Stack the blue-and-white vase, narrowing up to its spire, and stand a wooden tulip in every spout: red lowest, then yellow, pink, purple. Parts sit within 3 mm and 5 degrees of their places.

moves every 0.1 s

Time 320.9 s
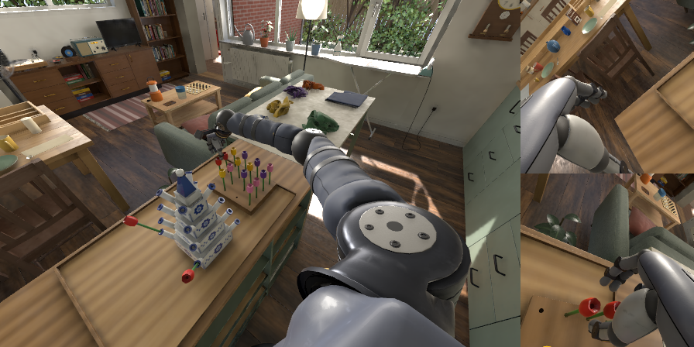C543 R453630422501600500438500579047t515516625i524577625m506578626r490540566l478539559e532574354 L363563261500600500572500431096t515512623i521394624m504394625r487393622l472396602e378559176 E454543

R499511500500501501500t500505500i500495500m500494500
R499521499
R500525499t500505500i500495500m500494500
R501521500t500505500i500495500m500494500
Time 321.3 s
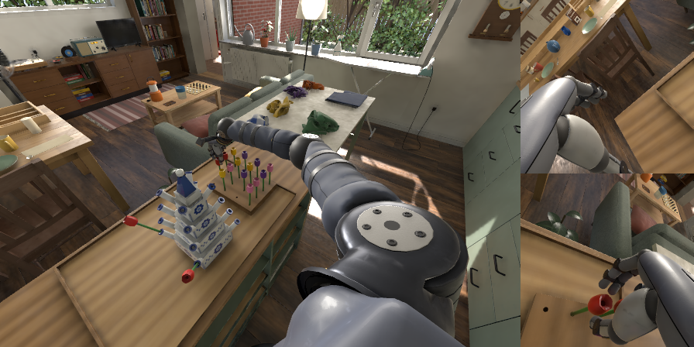C543 R453638421500600500439500579036t515521625i524572625m506572626r490540566l478539559e531577354 L363563261500600500572500431096t515512623i521394624m504394625r487393622l472396602e378559176 E454543

R500512500t500505500i500495500m500494500
Ri500495500m500494500
Rt500505500i500495500m500494499
Rt500505500i500495500m500494500
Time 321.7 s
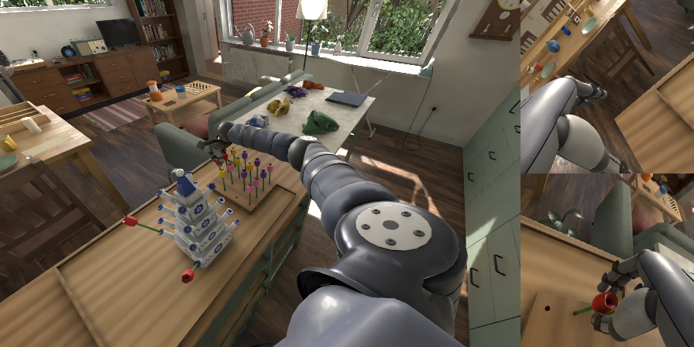C543 R453640421500600500439500579024t515526625i524565625m506564625r490540566l478539559e530579353 L363563261500600500572500431096t515512623i521394624m504394625r487393622l472396602e378559176 E454543

Rt500505500i500495500m500494500
Rt500500499i500495500m500500499
Rt500500499i500497500m500501499
Rt501510498i499498499m500495498r500500499
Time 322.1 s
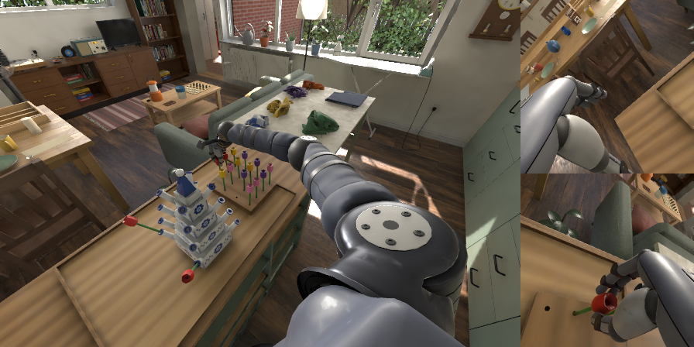C543 R453640421500600500439500579023t515525624i524562626m506564625r490540566l478539559e530579353 L363563261500600500572500431096t515512623i521394624m504394625r487393622l472396602e378559176 E454543

Rt501517496i499496498m500492497r500500497l501500498
Rt501513497i499497498m500493498
R500499500t501514496i499494498m500492497r500500497l501501497
R500490500t501513497r500500497
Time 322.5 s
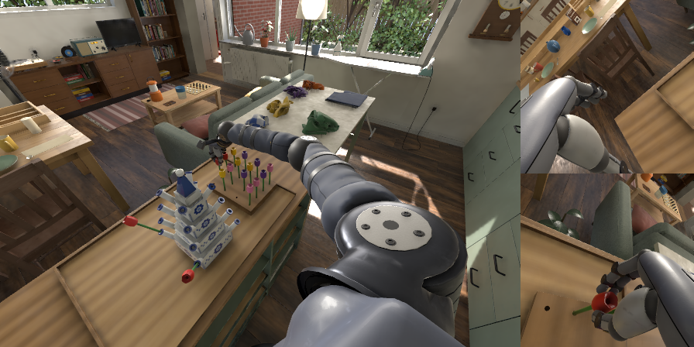C543 R453640421500600500439500579020t515528624i524563625m507563625r490540563l479540556e530578353 L363563261500600500572500431096t515512623i521394624m504394625r487393622l472396602e378559176 E454543

R500477500r500500497l500500498e505488504
R501464499500500501500r500500497l500500498e509482506
R501455497499500502500
R502450493499501504500i499495499r500501497l500501498
